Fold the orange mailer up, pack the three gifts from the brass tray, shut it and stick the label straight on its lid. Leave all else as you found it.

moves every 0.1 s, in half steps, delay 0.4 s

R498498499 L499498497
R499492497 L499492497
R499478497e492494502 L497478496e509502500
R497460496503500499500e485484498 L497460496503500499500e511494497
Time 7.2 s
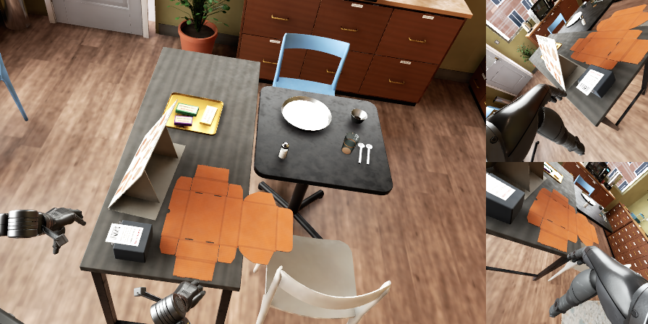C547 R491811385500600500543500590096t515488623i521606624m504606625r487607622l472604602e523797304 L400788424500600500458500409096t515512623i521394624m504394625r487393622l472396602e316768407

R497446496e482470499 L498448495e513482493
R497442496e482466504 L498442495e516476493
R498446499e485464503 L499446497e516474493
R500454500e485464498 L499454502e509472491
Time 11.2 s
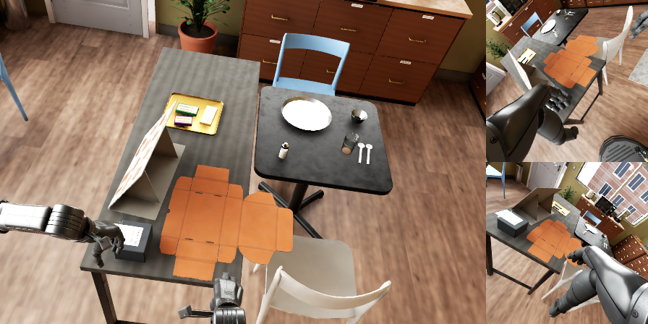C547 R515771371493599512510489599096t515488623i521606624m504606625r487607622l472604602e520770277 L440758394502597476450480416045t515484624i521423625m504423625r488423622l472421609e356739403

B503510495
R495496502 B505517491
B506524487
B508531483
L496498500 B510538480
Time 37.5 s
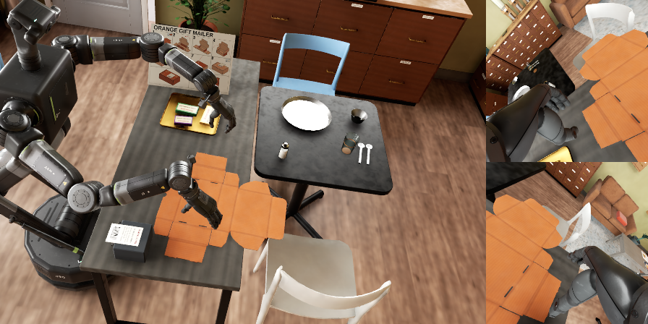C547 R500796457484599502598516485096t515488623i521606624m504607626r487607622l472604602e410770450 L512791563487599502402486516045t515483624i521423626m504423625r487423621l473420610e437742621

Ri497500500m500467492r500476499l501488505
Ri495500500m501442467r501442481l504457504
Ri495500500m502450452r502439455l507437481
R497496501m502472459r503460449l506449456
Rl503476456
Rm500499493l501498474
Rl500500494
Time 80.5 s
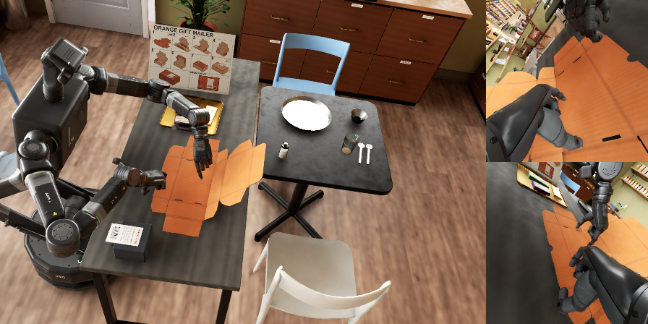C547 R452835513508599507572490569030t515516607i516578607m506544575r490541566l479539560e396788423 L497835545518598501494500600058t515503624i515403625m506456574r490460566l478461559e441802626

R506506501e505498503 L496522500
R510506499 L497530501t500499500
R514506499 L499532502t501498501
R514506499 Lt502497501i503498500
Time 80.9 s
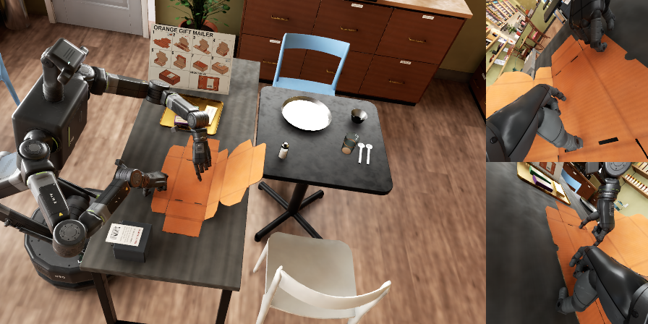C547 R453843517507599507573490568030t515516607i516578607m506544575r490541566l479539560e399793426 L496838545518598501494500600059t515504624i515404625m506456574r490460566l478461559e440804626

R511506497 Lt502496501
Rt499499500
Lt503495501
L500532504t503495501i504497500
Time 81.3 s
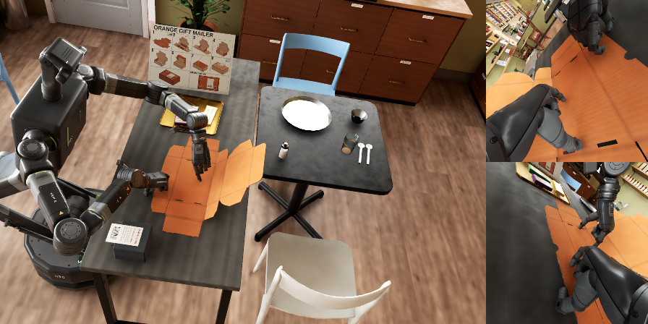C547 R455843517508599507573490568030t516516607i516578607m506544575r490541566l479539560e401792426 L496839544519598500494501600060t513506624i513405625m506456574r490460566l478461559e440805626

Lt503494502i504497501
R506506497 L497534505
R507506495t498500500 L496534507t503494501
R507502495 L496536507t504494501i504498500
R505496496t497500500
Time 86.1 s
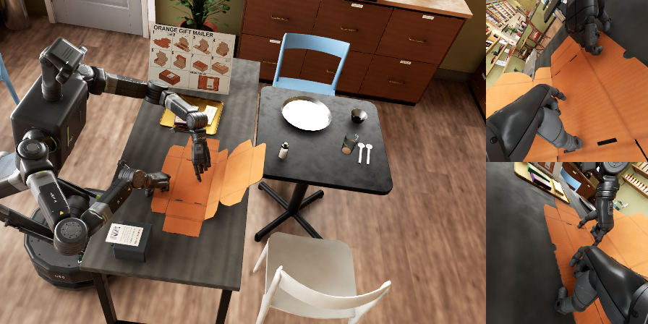C547 R456843517507599507573490568030t517516607i516578607m506544575r490541566l479539560e401792426 L496839545519598501495500600059t514504624i515402625m506456574r490460566l478461559e440805626

R507504499 L499536506
R507500499 Li503512502
R505496498t497500500 Li503513502
R503494499t497500500
R497494501
R493498501
R491504500 Lt508486502i502514502
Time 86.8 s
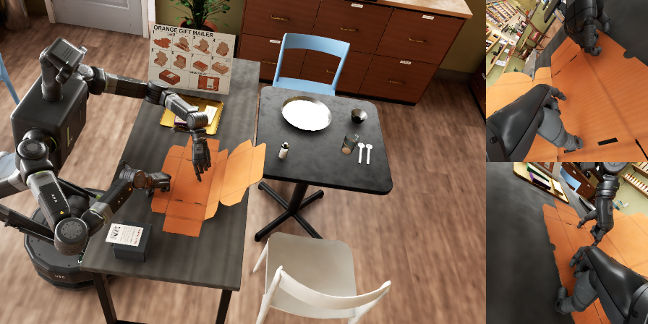C547 R456843517507600507573490568030t517516607i516578607m506544575r490541566l479539560e401792426 L496839545519598501495500600059t515504624i515402625m506456574r490460566l478461559e440805626

R497506501t501500500
R503508502
R508506502
R511506501t501500500
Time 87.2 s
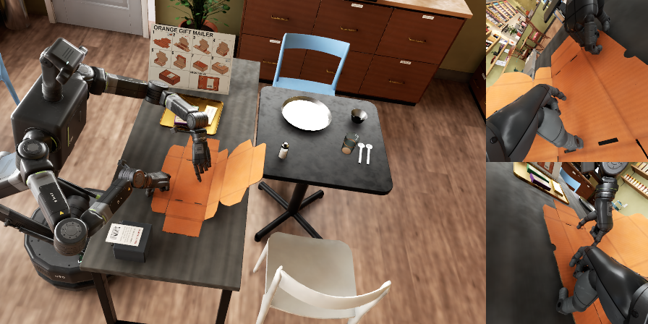C547 R455842517508599507573489568030t514516607i516578607m506544575r490541566l479539560e400792426 L496838544519598501495500600059t516504624i516402625m506456574r490460566l478461559e440805626

R512506500t501500500
R509506500
R506506501 Li501514502
R506504501 Lt507486502
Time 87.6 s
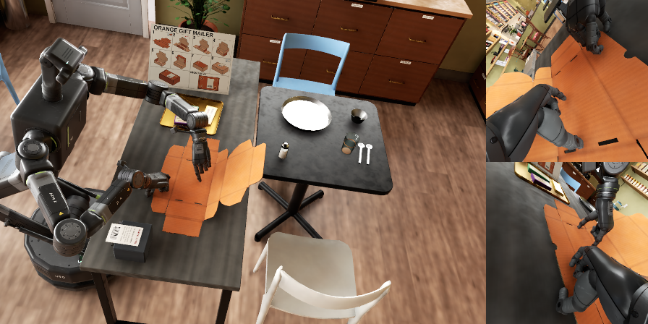C547 R455843517508599507573489568030t515516607i516578607m506544575r490541566l479539560e400792426 L496838544519598501495500600059t516504625i516403625m506456574r490460566l478461559e440805626

R506502501t498501500 Li501515502
R506498501 Li502515501
R506492501
R508484502t497501499
R511478501 Lt508486501
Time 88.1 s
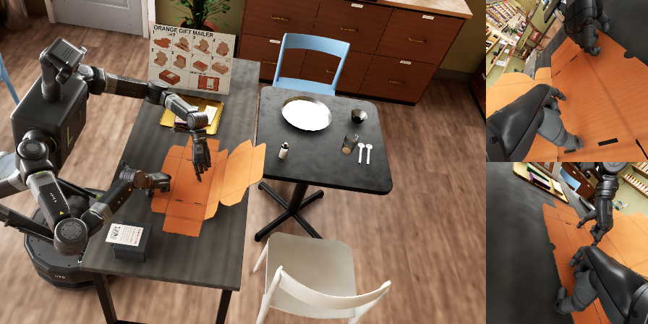C547 R456843516508599507573490568031t518515607i516578607m506544575r490541566l479539560e401792426 L496839544519598501495500600059t515504625i515403625m506456574r490460566l478461559e440805626

R511474501t496502499 Li502514502
R509480500
hold
Rt496503498 Lt507485502
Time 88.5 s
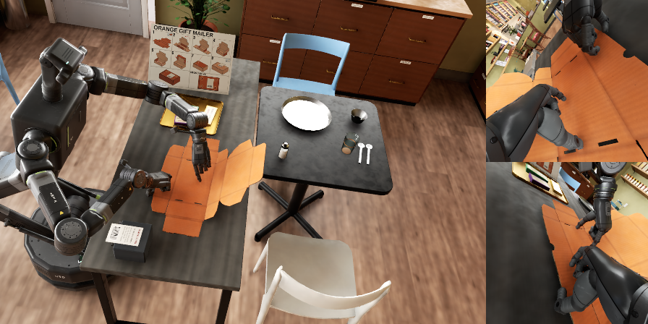C547 R457840516508599507573490568031t518515608i516578607m506544575r490541566l479539560e401791426 L496839544519598501495500600059t515505625i515404625m506456574r490460566l478461559e440805626

hold
R508494502
R512482502t496503497
R520468502
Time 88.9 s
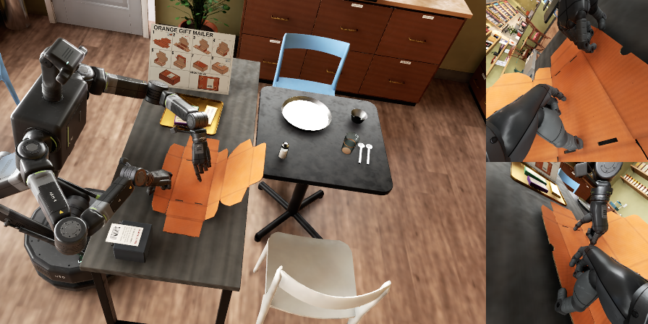C547 R457838516508599507573490568031t517515608i516578607m506544575r490541566l479539560e401790426 L496839544519598501495500600059t515504624i515404625m506456574r490460566l478461559e440805626

R527462501 Li503513502
R532462500t497503497
R538464501e516476509 Li504513502
R544466499e517476510
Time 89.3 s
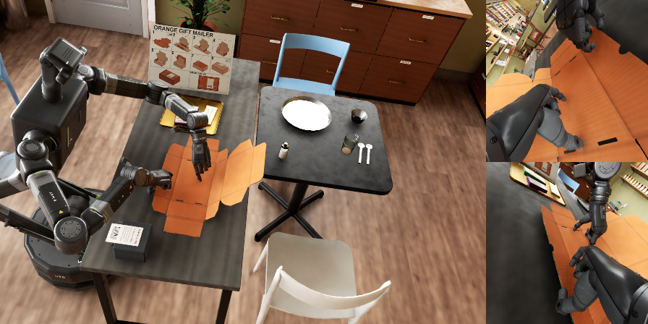C547 R458836516508599507573490568031t515515608i516578607m506544575r490541566l479539560e402789426 L496839544519598501495500600059t515504624i514404625m506456574r490460566l478461559e440805626

R548474500
R549482498t498502498
R549492498 Li504512502
R549500498
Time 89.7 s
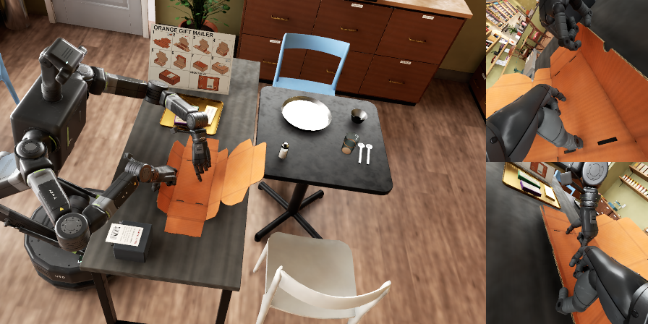C547 R463830515508599507573490568030t515516607i516578607m506544575r490541566l479539560e403786427 L496838544520598501494500600058t515504624i514404625m506456574r490460566l478461559e440805626

R545508498t499499499 Li504512502
R540514497
R538522498t500498500 Li504512502
R538522498t500498500 Lt506486502
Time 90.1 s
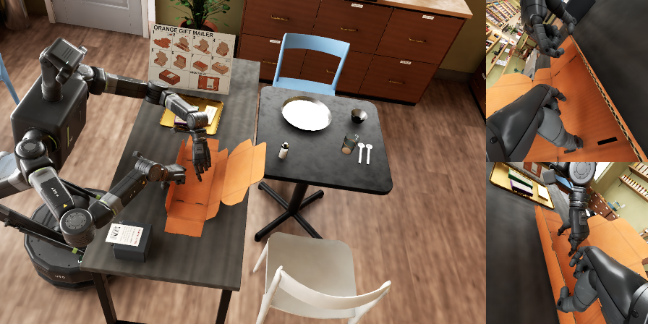C547 R473826515508599507573490568027t515519606i516578607m506544575r490541566l479539560e408784431 L496838545519598501494500600058t515503624i514404626m506456574r490460566l478461559e440805626

R534524496
R531526497t500497500
R524524498 Li504511501
R517520498t500496500
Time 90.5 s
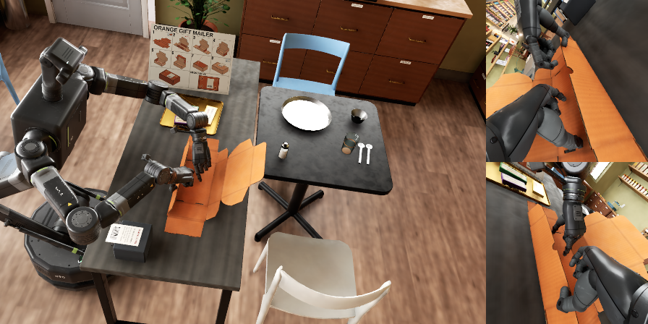C547 R481829514508599507573489568028t515518606i516578607m506544575r490541566l479539560e411786433 L496838545519598501494500600058t515503625i515404626m506456574r490460566l478461559e440805626

R510516499 Lt505487501
R504512497
R482496499e491490488 Lt506488501
R457480503 Li504509502
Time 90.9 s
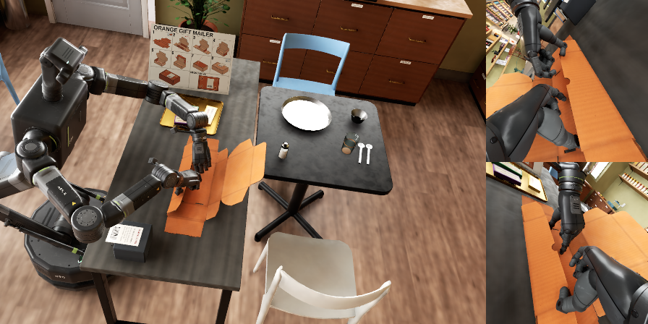C547 R486832513508599507573489568029t516517607i516578607m506544575r490541566l479539560e413787436 L496838545519598501494500600057t515503625i515404625m506456574r490460566l478461559e440805626

R434474507 Li503508501
R425478504500504500500 L495534504i503507501
R430482481503524504500 L495508504t505489501i503506501
R443482459505546507500 L491482500
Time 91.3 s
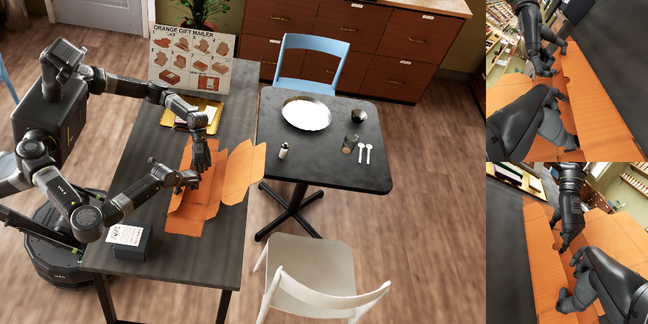C547 R483831514508599507573490568030t516516607i516578607m506544575r490541566l479539560e412786435 L496838545519598500494501600056t515503625i516407626m506456574r490460566l478461559e440805626

R458490444507556508500t501500500 L465484473i502505502
R465500444506558510500t501501500 L440494452t499503500i499498500
R475512447508558511500 L450514463t496509499i497493499
R483520449508560511500e477504487 L478522486t495510499i497493498
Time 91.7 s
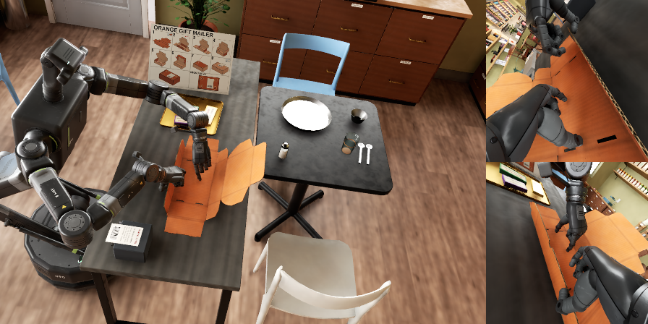C547 R468826510507600507583490555031t515515607i516578607m506544575r490541566l479539560e403784426 L496838545517598501494500600046t519495625i518410627m506456574r490460566l478461559e440804626

R490532453508556511500e484506491 L497528501
R494538458506552510500 L501532503i499496499e497508501
R500542468505536507500 L502532505
R506536485503518504500 Lt500501500
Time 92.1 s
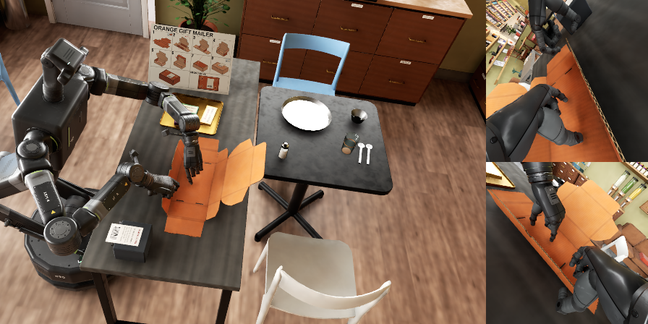C547 R462828499504599511599495515030t516516607i516578607m506544575r490541566l479539560e395785422 L487838538518598501494500600053t517500625i516407626m506456574r490460566l478461559e440806625

R506524497
L504532509
Lt501500500
hold
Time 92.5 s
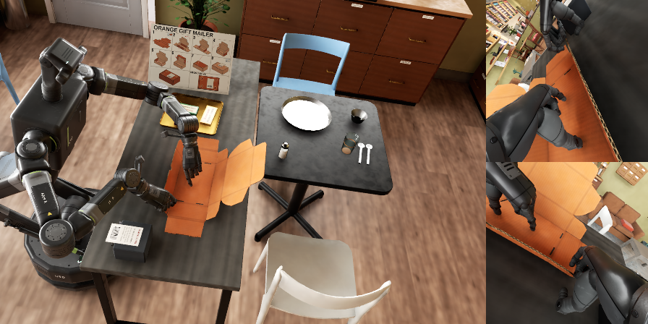C547 R461835492502599514599499489030t516516607i516578607m506544574r490541566l479539560e393787421 L487838537519598501495500600058t514503624i515404625m506456574r490460566l478461559e440806625

Li501498500
hold
Lt501500500
R503500502
hold
R503500502 Li501497499
Lt502500500
hold
R520496497500498500500
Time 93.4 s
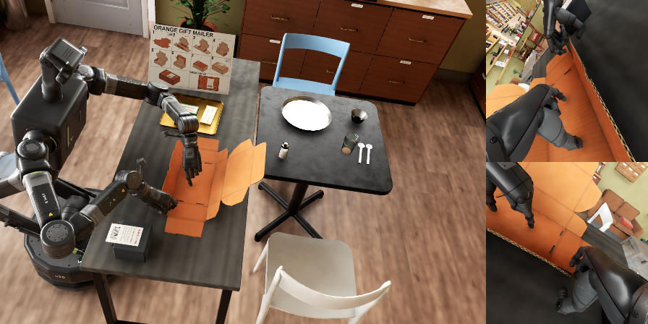C547 R462837492502599514599500488030t516516607i516578607m506544575r490541566l479539560e394788421 L487838537519598500495501600058t515503624i515404626m506456574r490460566l478461559e440806625

R551490492500496500500
R575486489500496500500
R579486494
R572488506
R562490521e544494532
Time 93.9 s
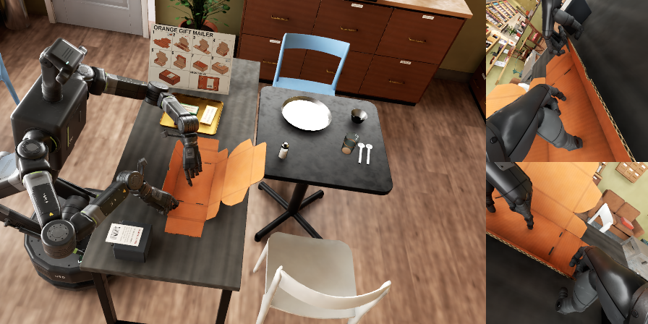C547 R464836491502599514599500489030t516516607i516578607m506544575r490541566l479539560e394788421 L487839537519598501494500600058t515503624i515404625m506456574r490460566l478461559e440806625

R549492535 Lt501499501i500498500
R536494546t499500499
R519500552
R502508554
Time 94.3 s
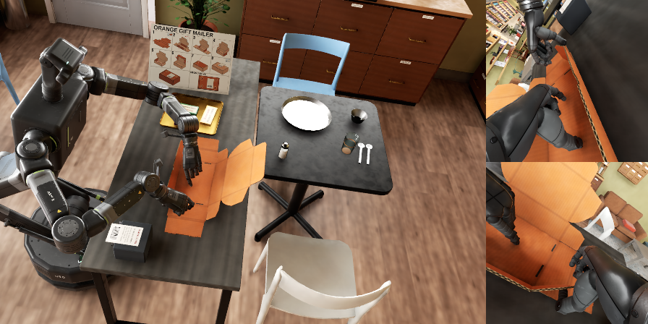C547 R481834492501599514600500491030t516516607i516578607m506544575r490541566l479539560e403787427 L487839537519598501495500600058t515503624i515404625m506456574r490460566l478461559e440806625

R492512551 Lt502499500i501497500
R490508550t501499500
R490502547
R486502541t502499500e517496519
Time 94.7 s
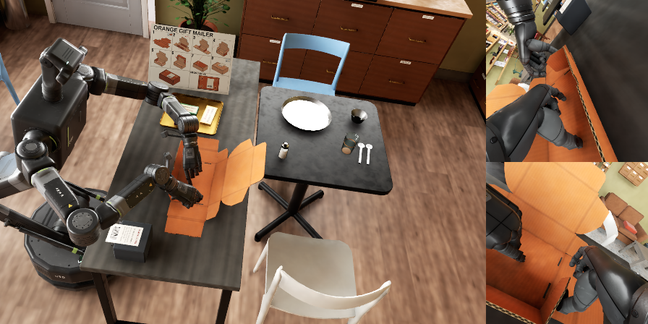C547 R486833500502599514600500490030t515516607i516578607m506544575r490541566l479539560e410787433 L487838537518598501495500600058t515503625i515404625m506456574r490460566l478461559e440806625

R487500527t502499500e509494512
R492500514t502499500e505500507 Li501500500
R496500507
Rt502500500 Li500501500
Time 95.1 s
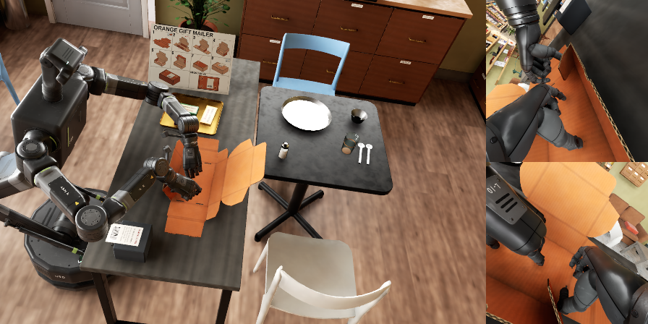C547 R483834510502599514600500491030t515516607i516578607m506544575r490541566l479539560e414789438 L487839537518598501495500600059t515503624i515402625m506456574r490460566l478461559e440806625

R512494491
R534486468 Li500501500
R551478451 Li500502500
R556476445t499500500
